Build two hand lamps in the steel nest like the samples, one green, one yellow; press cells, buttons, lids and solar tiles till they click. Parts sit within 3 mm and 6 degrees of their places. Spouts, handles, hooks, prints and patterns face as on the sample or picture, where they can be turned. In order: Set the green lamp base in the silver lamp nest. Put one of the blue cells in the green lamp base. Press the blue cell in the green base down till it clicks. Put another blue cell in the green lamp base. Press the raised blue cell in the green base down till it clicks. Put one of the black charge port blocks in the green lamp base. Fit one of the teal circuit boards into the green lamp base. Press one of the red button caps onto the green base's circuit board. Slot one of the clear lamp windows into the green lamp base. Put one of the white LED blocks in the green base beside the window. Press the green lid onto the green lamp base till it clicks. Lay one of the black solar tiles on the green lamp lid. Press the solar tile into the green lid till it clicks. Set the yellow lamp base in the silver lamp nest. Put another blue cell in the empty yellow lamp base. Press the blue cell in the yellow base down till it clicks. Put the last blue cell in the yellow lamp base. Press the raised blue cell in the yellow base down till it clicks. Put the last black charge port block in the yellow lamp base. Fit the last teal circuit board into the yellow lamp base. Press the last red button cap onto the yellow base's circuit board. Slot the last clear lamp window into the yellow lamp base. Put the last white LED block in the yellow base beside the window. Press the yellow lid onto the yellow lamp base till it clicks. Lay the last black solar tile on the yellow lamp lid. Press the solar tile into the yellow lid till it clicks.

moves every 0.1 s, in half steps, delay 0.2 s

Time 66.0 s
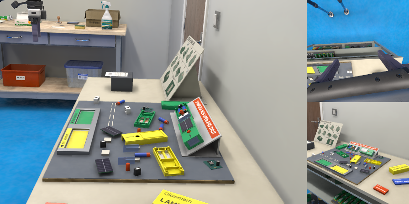C520 R376565620501600500478500597110e289536625

hold
B502498499
B508493497
B517486493
B526479490
B533473487
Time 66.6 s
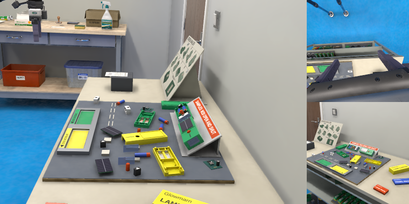C520 R377565619501600500478500598110e291536624

B539468485
B545463482
B549459481
B551457480
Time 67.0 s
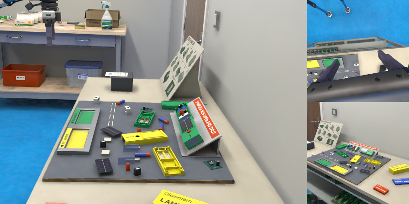C520 R398565605501600500482500598110e309536615

B551457479
B551458479
B549459480
B546462482
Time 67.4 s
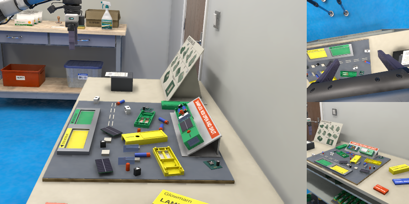C520 R427565583501600500488500599110e338536599

B541466484
B535471486
B528476489
B520483492
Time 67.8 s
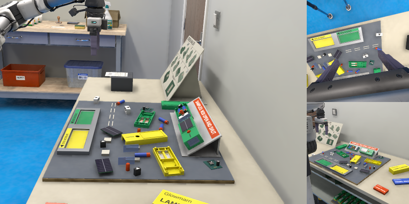C520 R452565563500600500493500600110e365536583

B512490495
hold
hold
hold
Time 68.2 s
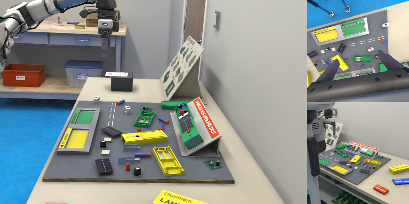C520 R461565554500600501495499600110e377536574

hold
hold
hold
hold
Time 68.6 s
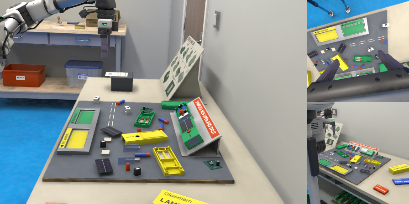C520 R461565554501600500495500600110e377536575

R517520500500492500460e502476494
R536542500500480500460e513474494
R551562500500460500460
R563574502500442500500
R569582503500432500500
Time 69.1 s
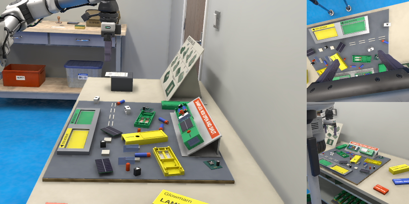C520 R464569554500600500489500599110e378532574

R570586501501430498474
R570588499501430498500
R570588501501430498500
R570588501500430500500
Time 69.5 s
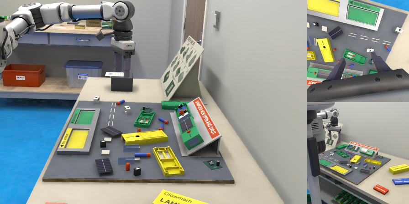C520 R478585554500600500447500585070e389536574

R565590501500430500500
R557586501501434498500
R548582502501442498500
R534570501501458498500
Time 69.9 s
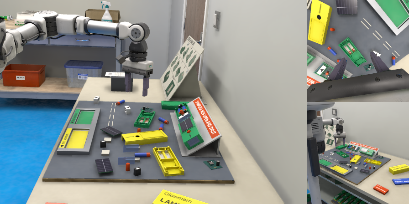C520 R492604554499600500413499549068e403542573

R521560501500474500500
R509544499
R503530499
R500516500501500498500
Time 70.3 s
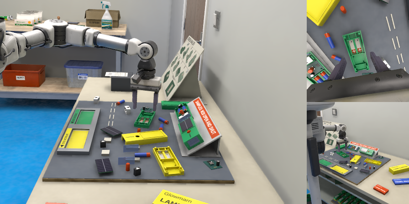C520 R499619554500600500402500519068e410549572

hold
hold
hold
R499506497
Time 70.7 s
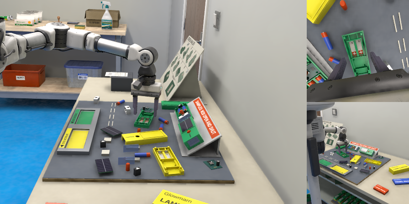C520 R499623554500600500402500517068e411552572

R499512496
R499518496
R501518498
R500514500
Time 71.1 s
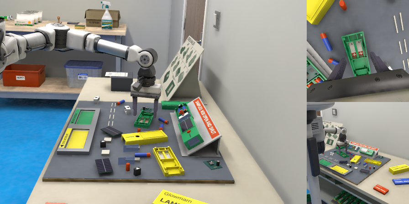C520 R499625553500600500402500517068e411552572

R500508500
hold
hold
R500500500500502500484
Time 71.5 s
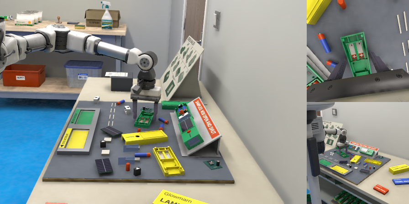C520 R499627553500600500402500517068e411554572

hold
R500500500500500500500
hold
hold
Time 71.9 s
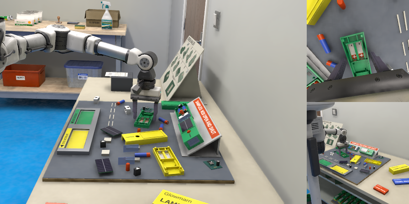C520 R499627553500600500402500518062e411554572

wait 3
R496476501500484500500
R489452501500464500500
R481446500500444500500
R473458499500432500500e472478507
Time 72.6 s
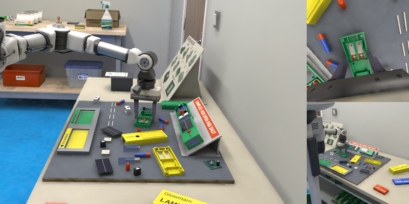C520 R499626553500600500401500514057e410553572

R464470500500426500500e465484509
R460478501499424502500e461488510
R456484500499422502500e461484508
R454490497500422500500e459484507
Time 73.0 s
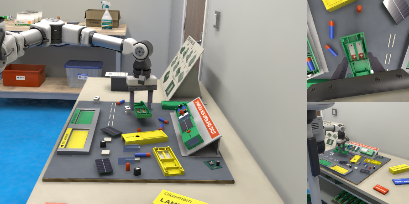C520 R494617553501600501405501469057e405548573

R454494499500424500500
R453498501500424500500
R451500500499422502500
R452500498499422502500
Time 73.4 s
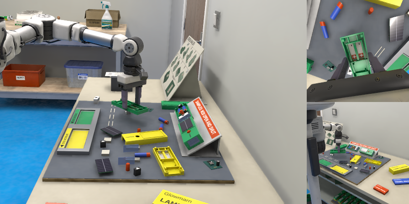C520 R485614553501600501435501424057e396545575

R452500498500424500500
R454500499500424500500
R453500501499424502500e455496501
R451500500499422502500
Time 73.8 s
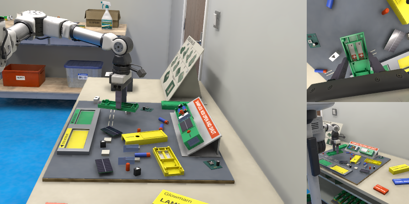C520 R475614553500600501485501401057e387542575

R452500498500422500500
R452500498500422500500
R454500499499424502500
R454500499499424502500
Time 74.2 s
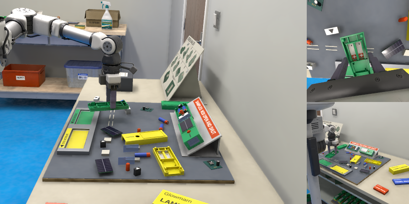C520 R465614553500600500539500408057e377540575

R453500501502424501500
R453502501502422501500
R454504499500422500500e453494490
R452506498499424502500
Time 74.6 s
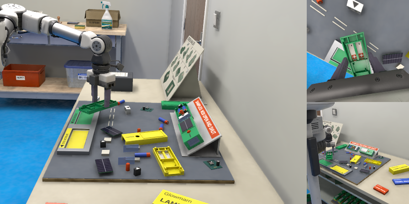C520 R455614553500600500582500442057e368537574

R452514498499434502500
R456522500500448500500
R472528501500470500500
R489528501
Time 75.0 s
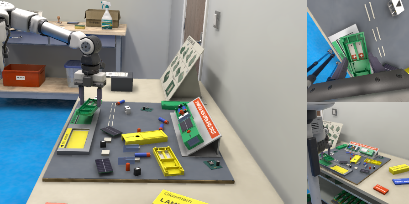C520 R445616553500600500600500491057e359535571

R498518499
R500508500500500500500
hold
hold
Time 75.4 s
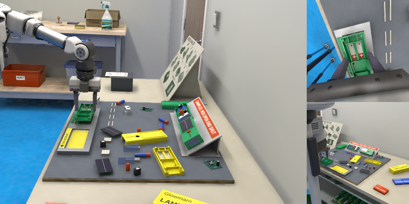C520 R442621553500600500600500505057e356537571

hold
R500504500
R502508501503502499500
R502510501
R501510498
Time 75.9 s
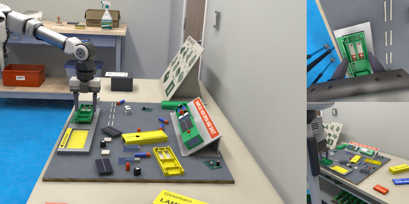C520 R442621553500600500600500505057e356537571

R500510500
R500510500
R500510500
R500510500
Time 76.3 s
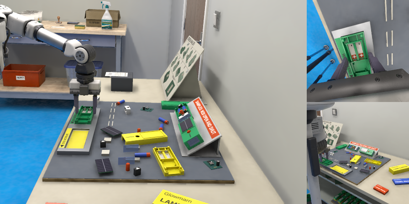C520 R442624553500600501600500504057e356538571

R500506500
hold
hold
R500500500500500500510
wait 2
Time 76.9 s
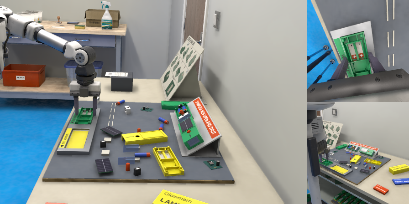C520 R442625553500600501600499504057e356539572

hold
hold
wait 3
R502474501500502500500
R509446499500508500500
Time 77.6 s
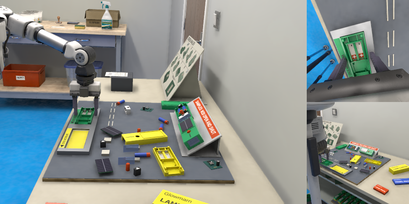C520 R442625553500600501600500504067e356539572

R530424500500520500500
R557420501500532500494
R593440500500540500500
R618468500500542500500e609508521
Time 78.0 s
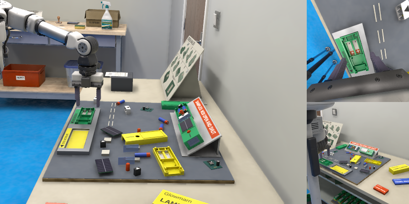C520 R446613553501600501600499494067e357534571

R629488500500544500500
R631498501500544500500
R633500501500544500500
R632502503501544498500
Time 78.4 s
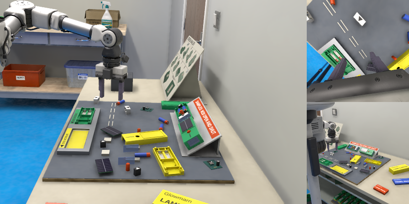C520 R470607553500600501593500464067e378534574

R632502503501542498500
R628502502501542498500
R618504502501540498500
R603510502501534498500
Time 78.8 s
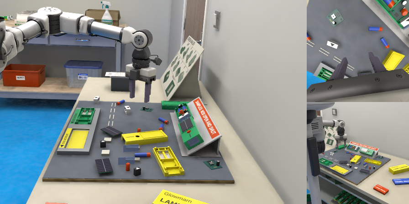C520 R497607553499600500578501438061e405538572

R582518503501524498500
R560526504501514498500
R532532505501506498500
R511528504
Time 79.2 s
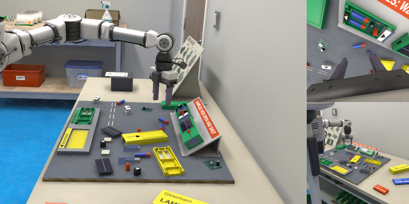C520 R515609552499600500564500423061e425543564

R499518502
hold
hold
hold
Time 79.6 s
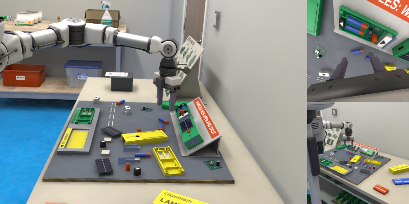C520 R519614553500600500561500421061e429546563

R501522503
R501544503
R499556502502500501500
R499554502
R500544500
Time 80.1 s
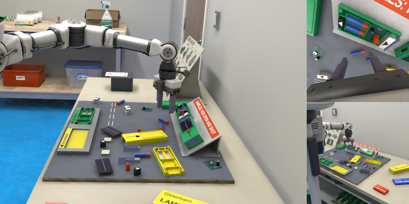C520 R519619553500600500562500421061e429548563

R500530500
R500514500
hold
R500500500
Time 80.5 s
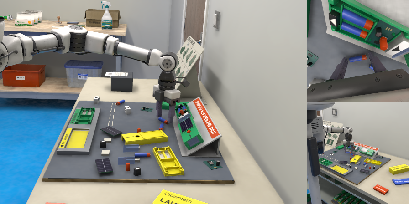C520 R519628553500600501561501421061e429553562

R500500500500500500483
hold
hold
hold
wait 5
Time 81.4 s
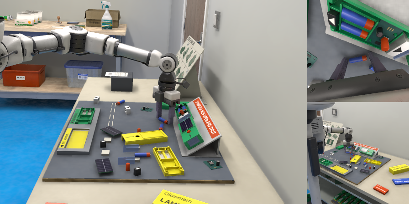C520 R519629553500600501561501421061e429553562

hold
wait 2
R497472501500502500500
R489444501500506500500
R461426502500514500500
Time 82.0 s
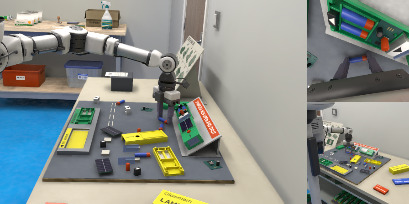C520 R519628553500600501561501421049e429553562

R427428502500522500500
R396448507500526500500
R377474506499528502500e386480543
R367494505499528502500
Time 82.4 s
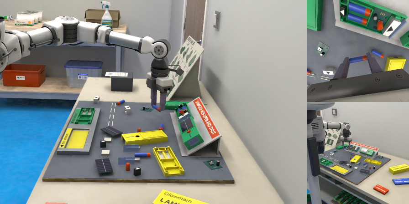C520 R511615554501600501554501416049e421545566

R365500506497528501500
R365502506497528501500
R365502506499528502500
R365500504499528502500
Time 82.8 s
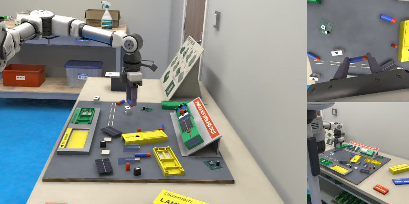C520 R486612555501600501536501407049e396541574

R369500506499528502500
R380506505499526502500
R395516504499522502500
R421528502497516501500
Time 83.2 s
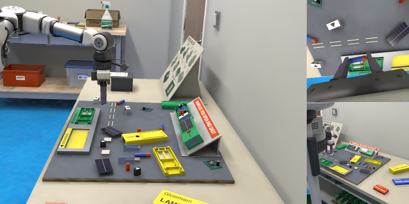C520 R455612557501600502515501401049e369539574

R446538503497510501500
R474538502
R491530501
R501516498
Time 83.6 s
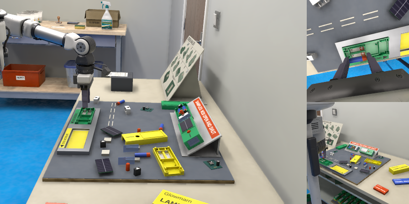C520 R440618558501600500504500400049e352541571

R500506500
hold
hold
hold
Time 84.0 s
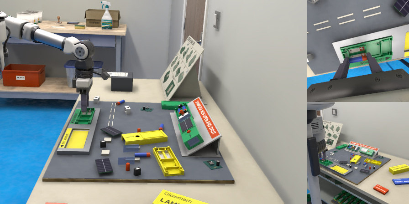C520 R440621558500600500504500400049e351543571

R500504500
R500508500
R501510498
R501510498
R500510500
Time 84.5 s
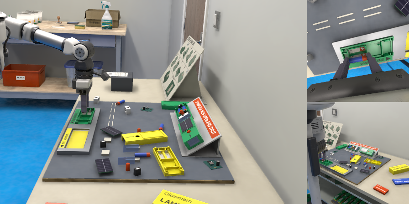C520 R440622558501600500504500400049e351543571

R499510502
hold
R500502500
hold
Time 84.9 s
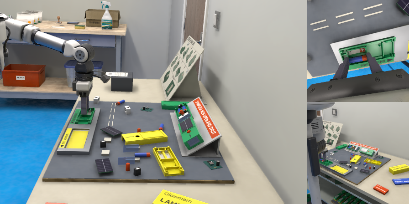C520 R440624558501600500504500400049e352544571

hold
R500502500502500501510
R500502500502500501506
hold
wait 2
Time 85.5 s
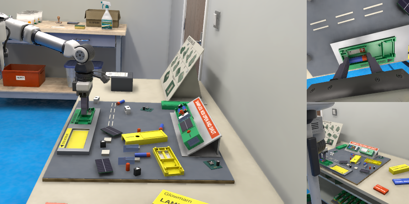C520 R440624558500600501504501400049e352544571

hold
R500492500
R500482500
R500478500e494496498
